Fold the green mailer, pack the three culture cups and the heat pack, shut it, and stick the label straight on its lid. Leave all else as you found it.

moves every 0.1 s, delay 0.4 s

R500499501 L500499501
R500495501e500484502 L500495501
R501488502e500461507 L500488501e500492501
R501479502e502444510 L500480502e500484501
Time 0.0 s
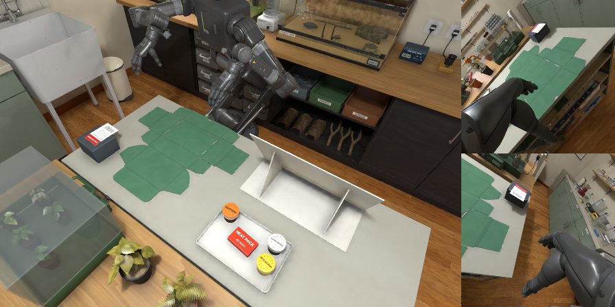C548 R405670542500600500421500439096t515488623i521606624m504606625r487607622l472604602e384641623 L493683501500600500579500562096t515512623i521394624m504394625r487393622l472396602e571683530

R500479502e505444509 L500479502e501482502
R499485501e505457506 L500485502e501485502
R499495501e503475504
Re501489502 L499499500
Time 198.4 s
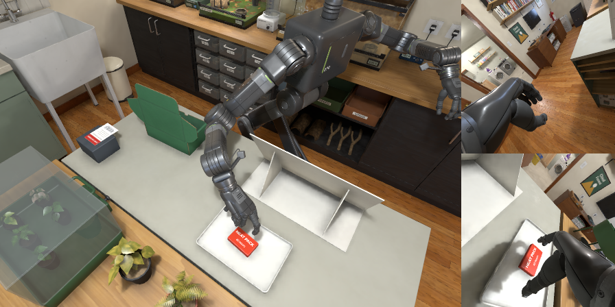C548 R513691348492599491575500434096t515488623i524606624m506607625r490540566l479539560e495662437 L716666455505597475485526596029t515475624i521431625m504430625r488430621l472428610e713646566

hold
hold
R502499500
R502499501
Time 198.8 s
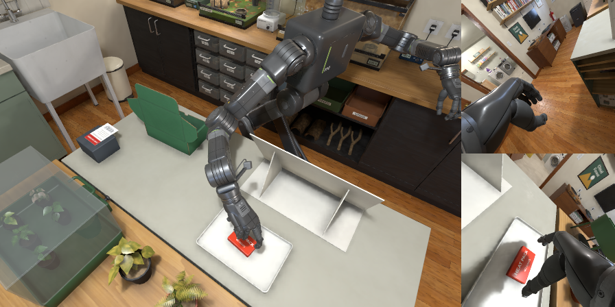C548 R514691343492599492573500431096t515488623i524606624m506607625r490540566l479539560e496662436 L716666455504597475485526596029t515475624i521431625m504430625r488430621l472428610e713646566

hold
hold
hold
R501512499
R501525498
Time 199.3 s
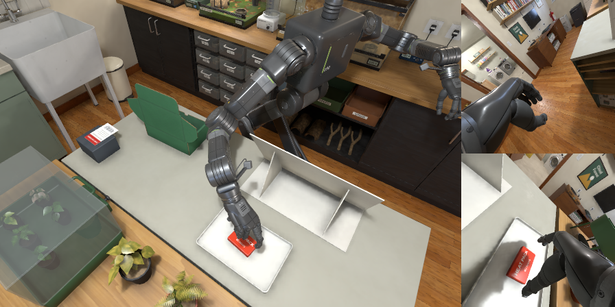C548 R514691344492599491573500431096t515488623i524606624m506607625r490540566l479539560e496662436 L716666455504597475485526596029t515475624i521431625m504430625r488430621l472428610e713646566

R501531498500501500500
R501525498
R501520499
R501517499
R501513500
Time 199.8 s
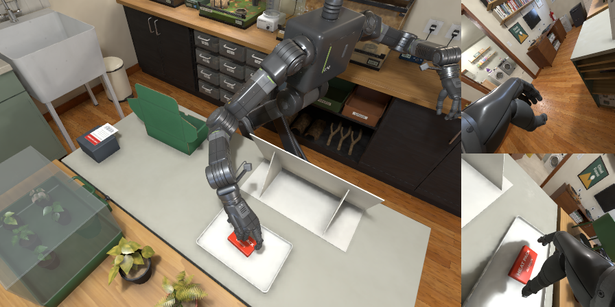C548 R514697343492599492573500431096t515488623i524606624m506607625r490540566l479539560e497665437 L716666455504597475485526596029t515475624i521431625m504430625r488430621l472428610e713646566

R501509500
hold
R501501500
hold
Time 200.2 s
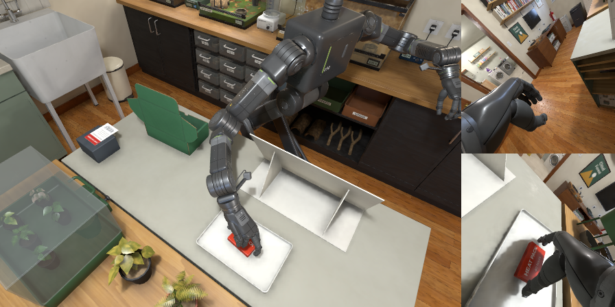C548 R514706343492599492572500431096t515488623i524606624m506607625r490540566l479539560e499667438 L716666455504597475485526596029t515475624i521431625m504430625r488430621l472428610e713646566

Rt500502501i500499500m500499500
Rt500507502i500496501m500496500r500500499l500501499
Rt500502500i500499500m500499500r499500500
Rm500498500
Rt500502501i500503499
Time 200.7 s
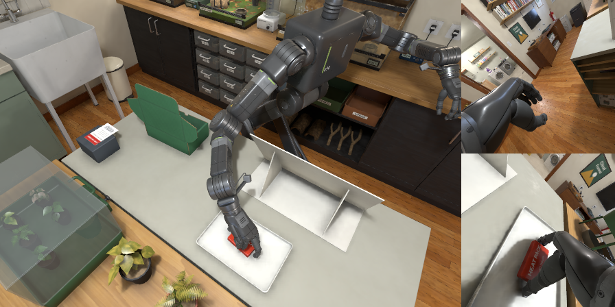C548 R514707343492599491572500431096t515488623i524606624m506607625r490540566l479539560e499667438 L716666455504597475485526596029t515475624i521431625m504430625r488430621l472428610e713646566

Rt500508502i500501500m500496500r500500499
Rt500510502i500499500r501500497l500500498
Rt500510502m500496500
Ri500495501m500496500r500500497l501500497
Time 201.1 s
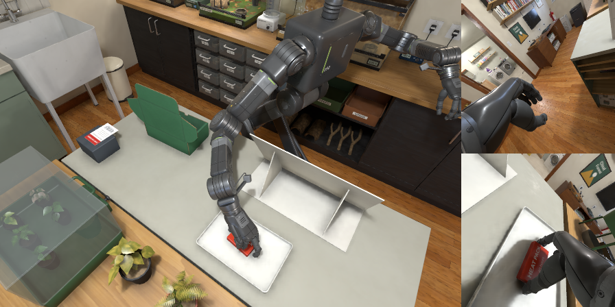C548 R514707343492599491572500431096t515490623i524600626m506604625r490540566l479540559e499667438 L716666455504597475485526596029t515475624i521431625m504430625r488430621l472428610e713646566

Rt501508501i500493502m500495501r500500497
Rt501509501i499492502m500494501r500500497l501501498
Rt501510501r500500497l500500498
Rt500512501i499492501m500495500r500500497l500500498
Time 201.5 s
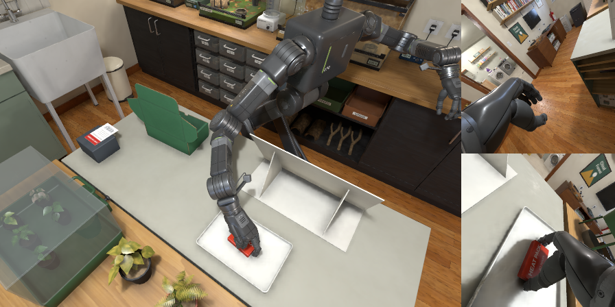C548 R514707343492599492572500431089t514497625i524601626m506600625r490540563l478540557e499667438 L716666455504597475485526596029t515475624i521431625m504430625r488430621l472428610e713646566

Rt500513501i500492501m500495500l500500498
Rr500501498l500501498
hold
hold
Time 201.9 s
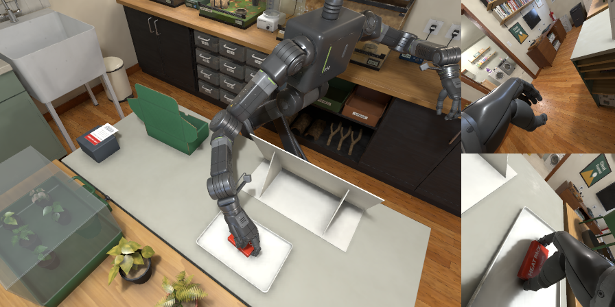C548 R514707343492599491572500431087t515497625i523599626m506598626r490540560l479540554e499667438 L716666455504597475485526596029t515475624i521431625m504430625r488430621l472428610e713646566

R500476500r499501498l500501499
R500456501
R500449501
R500464506500499500500r500502499l500500499
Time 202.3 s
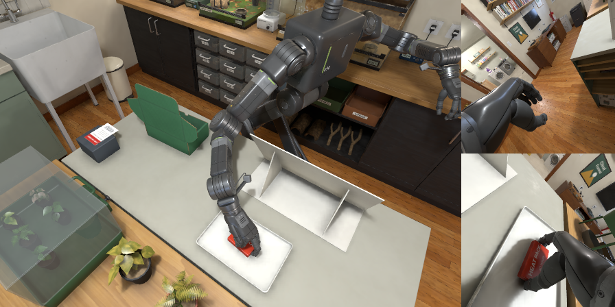C548 R514707343492599491572500431086t515498625i524598626m506598626r490541558l478541552e499667438 L716666455504597475485526596029t515475624i521431625m504430625r488430621l472428610e713646566

R497479517500497500500
R494488530499495500500
R490494545499493499500
R488496554499493499500
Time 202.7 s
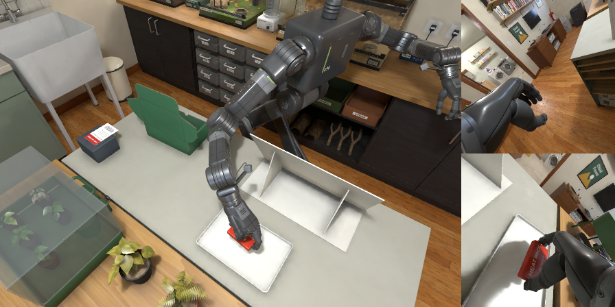C548 R514692344492599491572500431086t515498625i524598626m507598626r490542556l478542551e496663437 L716666455504597475485526596029t515475624i521431625m504430625r488430621l472428610e713646566

R487496558499492499500
R487497559498493499500
R487497558498493499500
R486498558499494499500
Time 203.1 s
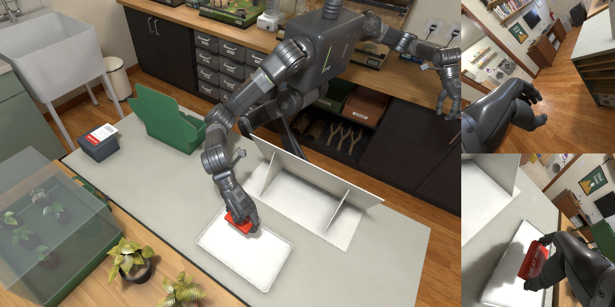C548 R511689359493599489577498437086t515498625i524598626m507598626r490543556l478542551e494667449 L716666455504597475485526596029t515475624i521431625m504430625r488430621l472428610e713646566

R486497558499496499500
R487496558499498499500
R489494559499501499500
R491492558499504499500
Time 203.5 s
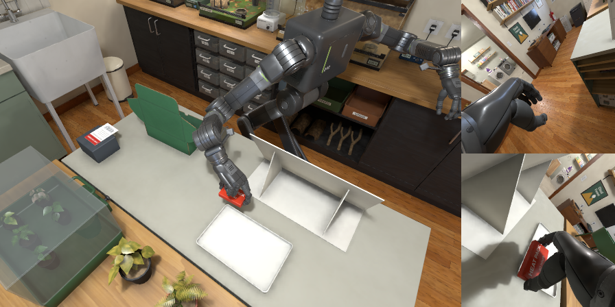C548 R505688382496599485583495444086t515498625i524598626m507598626r490543556l478542551e494671469 L716666455504597475485526596029t515475624i521431625m504430625r488430621l472428610e713646566

R492490558498508499500
R493490558498510499500
R492490558498511499500e531500551
R490490557499512499500e533498547
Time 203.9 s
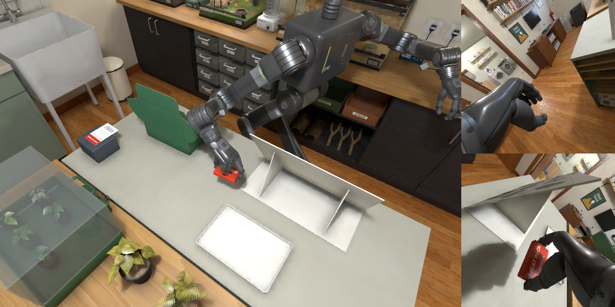C548 R500686404497598482582493444086t515498625i524598626m507598626r490543556l478542551e499673489 L716666455504597475485526596029t515475624i521431625m504430625r488430621l472428610e713646566

R485491553499512499500e533501534
R479493548499511499500e530509515
R472496540500508500500e520517495
R466499535501506500500e507513489
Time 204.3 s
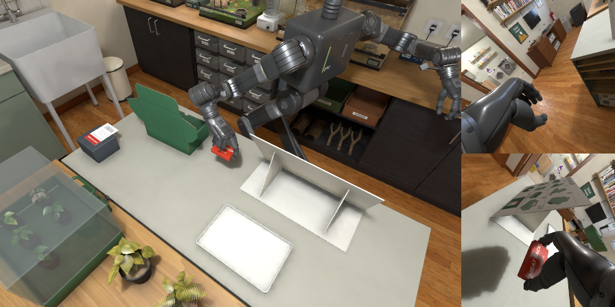C548 R497682427495598480573490433086t515498625i524598626m507598626r490543556l478542551e511673509 L716666456504597475485526596029t515475624i521431625m504430625r488430621l472428610e713646566

R461500530502505500500e494499496
R457500530503504499500e486484510
R454499530504504500500e481472519
R453499531504503501500e479466522
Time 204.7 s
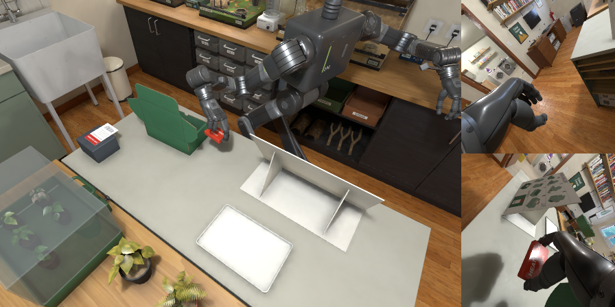C548 R487680444492598479565489424086t515498625i524598626m507598626r490543556l478542551e519677511 L716666456504597475485526596029t515475624i521431625m504430625r488430621l472428610e713646566

R451500531505503501500e477467516
R451500530506502501500
R451500529506502502500
R453500527506501502500
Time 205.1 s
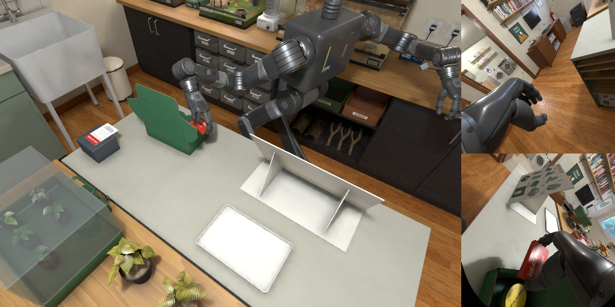C548 R470680457492598484560492421086t515498625i524598626m507598626r490543556l478542551e513669517 L716666456504597475485526595029t515475624i521431625m504430625r488430621l472428610e713646566

R469499518
R487499507
hold
R501499498501500501500
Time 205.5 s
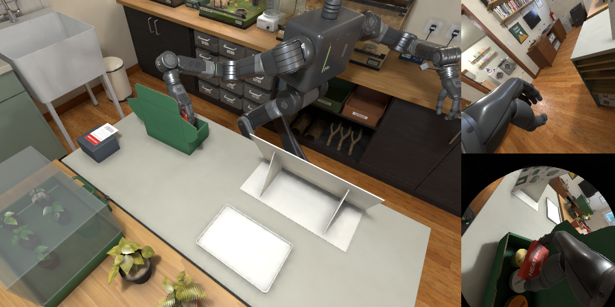C548 R451680470491599491558498419085t515498625i524598626m507598626r490543556l478542551e504658519 L716666455504597475485526596029t515475624i521431625m504430625r488430621l472428610e713646566

hold
R500508499
R500523499
R501533499
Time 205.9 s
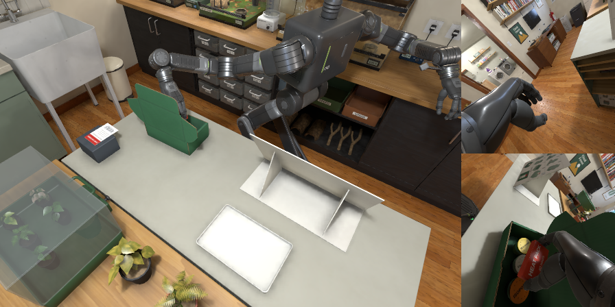C548 R447680472490599493559500419086t515498625i524598626m507598626r490543556l478542551e502656518 L716666455504597475485526596029t515475624i521431625m504430625r488430621l472428610e713646566

R501529499
R501520499
R501513499
R501509499
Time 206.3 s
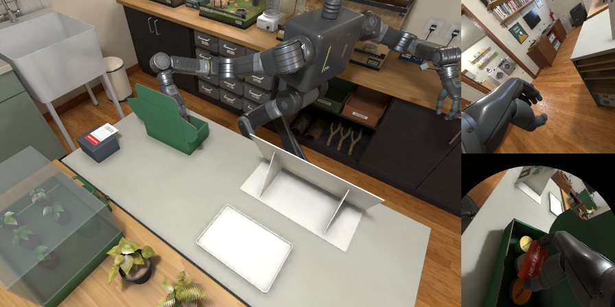C548 R447688472490599493559500419085t515498625i524598626m507598626r490543556l478542551e503658518 L716666455504597475485526596029t515475624i521431625m504430625r488430621l472428610e713646566

R500505499
hold
R501500499
Rt501510501i499495501m500496500
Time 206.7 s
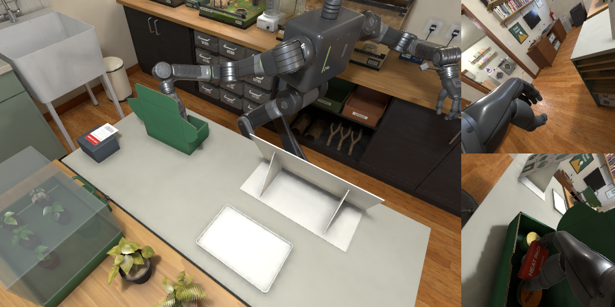C548 R447694471490599493559500419085t515498625i524598626m507598626r490543556l478542551e504660517 L716666455504597475485526596029t515475624i521431625m504430625r488430621l472428610e713646566

Rt501508501i499496501m500497500
Rt500504501i500498501m500498500
Rt499500500i500499500m500500501
Rt500499500i501500500m500501500
R500499500t500499500i500501500m500502500
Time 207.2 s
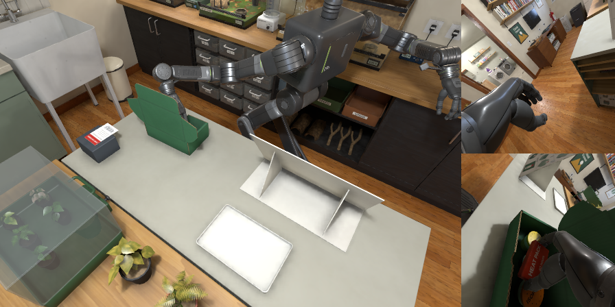C548 R447695471490599493559500419086t515497625i523598626m507598626r490543556l478542551e505661517 L716666455504597475485526596029t515475624i521431625m504430625r488430621l472428610e713646566

Rt500499500i500502500m500502500
Rm500502500
Rm500501500
hold
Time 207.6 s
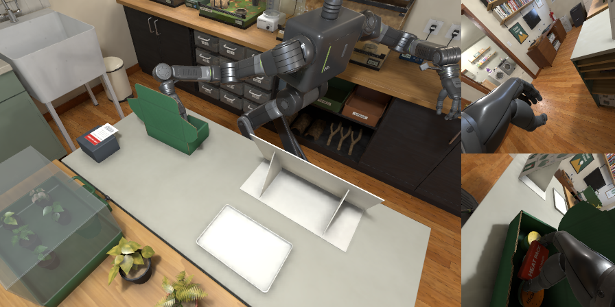C548 R447695471490599493559500419090t515495624i524600626m507600626r490543556l478542551e505661517 L716666455504597475485526596029t515475624i521431625m504430625r488430621l472428610e713646566

Rt500495499i500502499m500504500r500499502l500499501
Rt500494499i500504499m500505500r500496504l501498505
Ri500505499r500499505l501499504
Ri500506498r500499503l501498504
Ri500503499r500501504l501499504
Rr500500504l500499504
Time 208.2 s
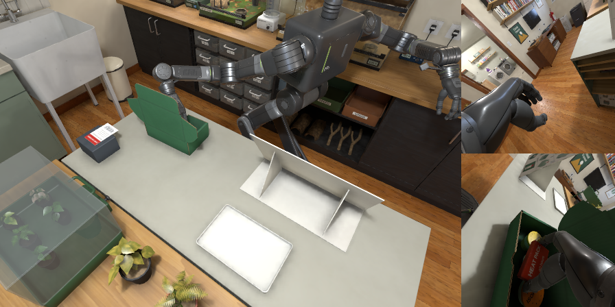C548 R447695472490599493559500419096t515492624i524602626m507603626r490543557l478541551e505661517 L716666455504597475485526596029t515475624i521431625m504430625r488430621l472428610e713646566

Ri500499501
Rr500500502
Rr500500502
Rr500499501l501500501
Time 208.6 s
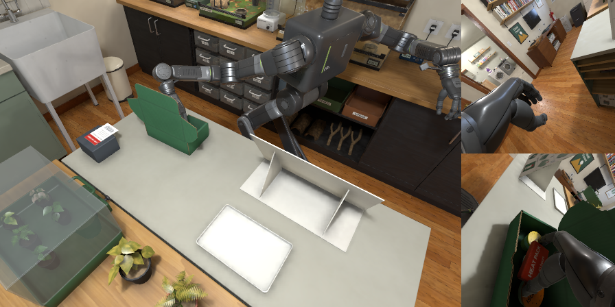C548 R447695472490599493559500419096t515488623i524607624m507606626r490541562l479539557e505661517 L716666455504597475485526596029t515475624i521431625m504430625r488430621l472428610e713646566

Rr500499501
R501498499
R501492499
R501485500
R501479501
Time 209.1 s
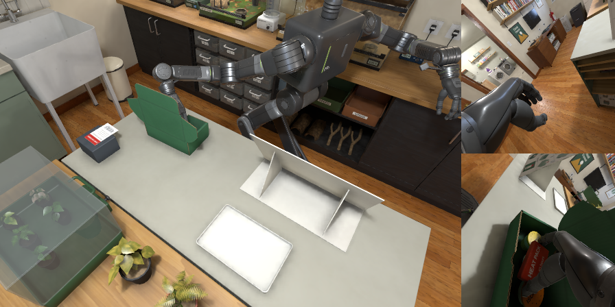C548 R447695472490599493559500419096t514488623i524606624m507606626r490540566l479539560e505661517 L716666455504597475485526596029t515475624i521431625m504430625r488430621l472428610e713646566

R501478501t501502501i500498501m500498500
R502477502499502498500t501504501i500496502l500500499e496495501
R502477502498504497500t500502500l500501500
R502475504497509494500t500504501m500501500
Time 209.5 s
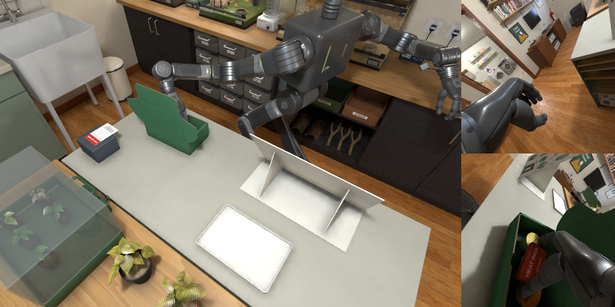C548 R447690472490599493559500419096t514488623i524606624m507606626r490540566l479539560e504659518 L716666455504597475485526596029t515475624i521431625m504430625r488430621l472428610e713646566

R502475506496513492500t500508502i500496501m500498500r500500499l500500499
R502474508494518488500t500503501i500497500m500496500r500500501l500499500
R502474508493521486500t500503500i500496500
R502473509492523485500i500497499m500496499r500500501l500500501
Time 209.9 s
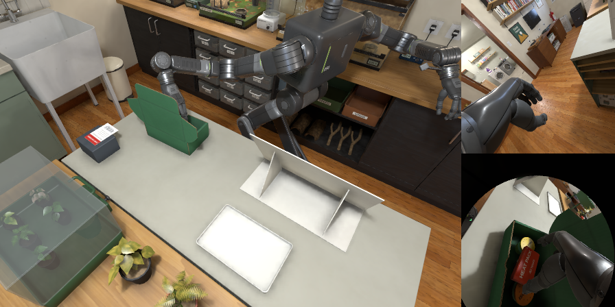C548 R448682473493599491554496416096t515492624i524602625m507605626r490540566l479539560e503657519 L716666455504597475485526596029t515475624i521431625m504430625r488430621l472428610e713646566

R502475509492523486500m500496499
R502483506494516490500t500499500i500501500m500501500
Rt500505500i500498500m500498500r500500499l501500499
Rt500501500i500499500l501500500
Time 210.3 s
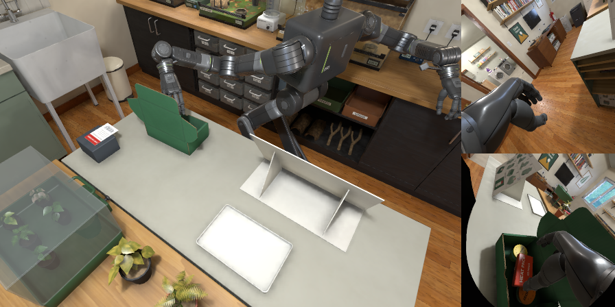C548 R449672476507598482528481406087t515497625i524597626m507600626r490540567l478539560e505656521 L716666456504597475485526596029t515475624i521431625m504430625r488430621l472428610e713646566

Ri500499500
hold
Ri500501500
hold
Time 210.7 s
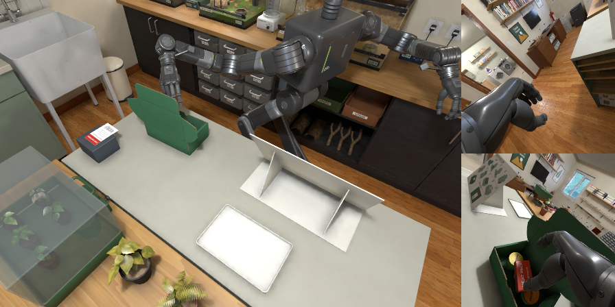C548 R450667478513596475512474404083t515499625i524596626m507599625r490540566l479539559e507656523 L716666456504597475485526596029t515475624i521431625m504430625r488430621l472428610e713646566

R500500498
hold
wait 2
R504516492502500501500
R507533485504500503500
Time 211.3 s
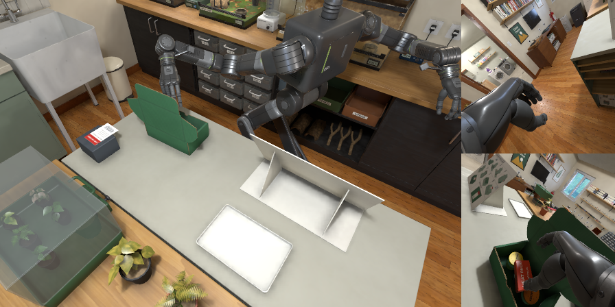C548 R450667478512596476513474404084t515498625i524596625m507597625r490540566l479539560e507656523 L716666456504597475485526596029t515475624i521431625m504430625r488430621l472428610e713646566

R509541482505500503500
R507537485504500503500e511520491
R504531490503500502500e508519489
R502526495e506515490
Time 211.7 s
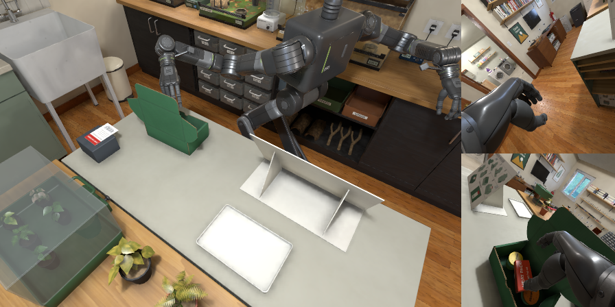C548 R450671476512597477513475404084t515498625i524596625m507597625r490540566l479539560e508659522 L716666456504597475485526595029t515475624i521431625m504430625r488430621l472428610e713646566

R501521498e505510494
R500517499
R500512499
R500506498
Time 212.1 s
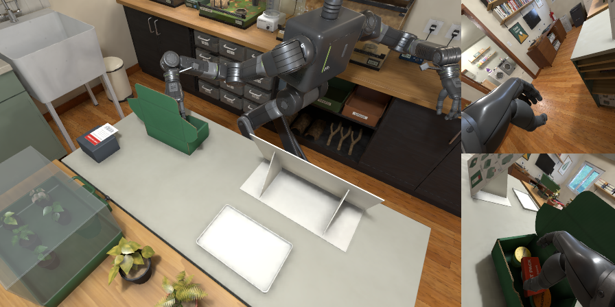C548 R452684471509598482514480403084t515498625i524596625m507597625r490540566l479539560e512665520 L716666455504597475485526596029t515475624i521431625m504430625r488430621l472428610e713646566

R499502496
R497500493
R496499491
R495499490
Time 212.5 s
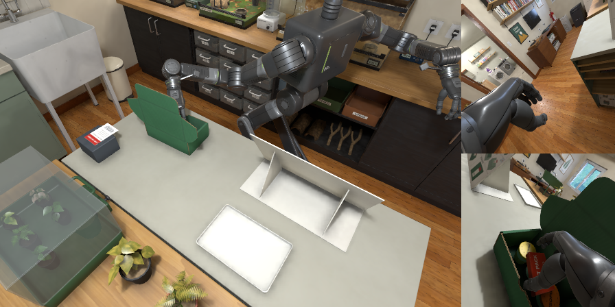C548 R452692471508598482514481403084t515498625i524596625m507597625r490540566l479539560e513668518 L716666456504597475485526596029t515475624i521431625m504430625r488430621l472428610e713646566

R495499491
R496498492
R498496495
R500492498
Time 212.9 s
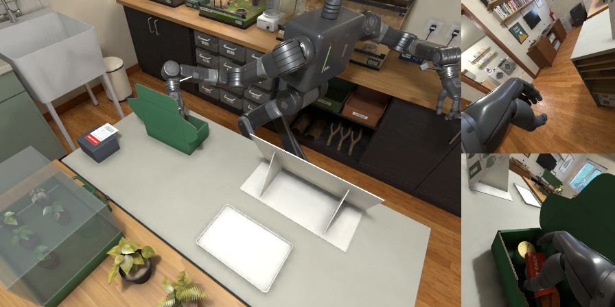C548 R451692469508598482514481403084t515498625i524596625m507597625r490540566l479539560e512668516 L716666456504597475485526596029t515475624i521431625m504430625r488430621l472428610e713646566

R501485501
R502479503
R502476506
R502474508499500499500
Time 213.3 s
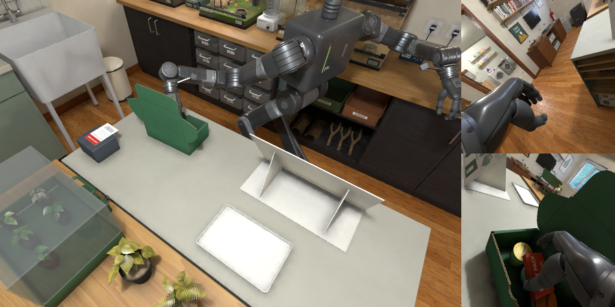C548 R450691467508598482514481403084t515498625i524596625m507597625r490540566l479539560e510668515 L716666455504597475485526596029t515475624i521431625m504430625r488430621l472428610e713646566

R501471512498500498500
R499469515497500498500
R498467520496500497500
R497467520496500497500
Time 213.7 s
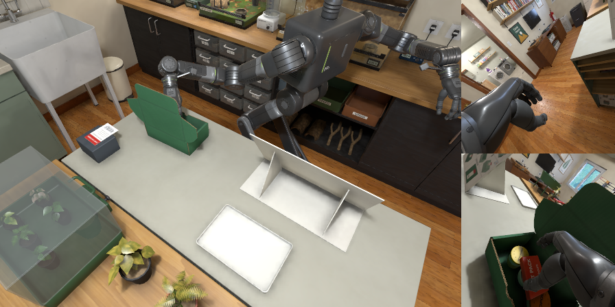C548 R450684468508598482514481403084t515498625i524596625m507597625r490540566l479539560e509665518 L716666455504597475485526596029t515475624i521431625m504430625r488430621l472428610e713646566

R498477514497500498500
hold
hold
hold
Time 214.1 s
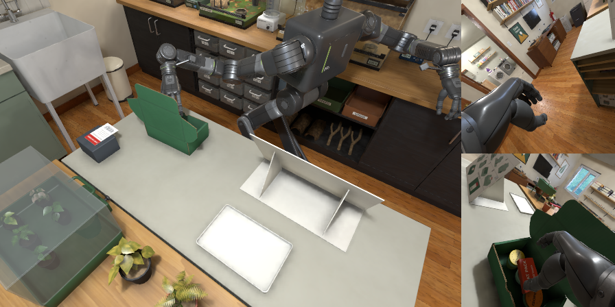C548 R450672475511597477513476404084t515498625i524596625m507597625r490540566l479539560e507658521 L716666456504597475485526596029t515475624i521431625m504430625r488430621l472428610e713646566

R501500498
R501499497e500503497 B499500499
R502499496 B499499498
R503499494500499500500 B498499496
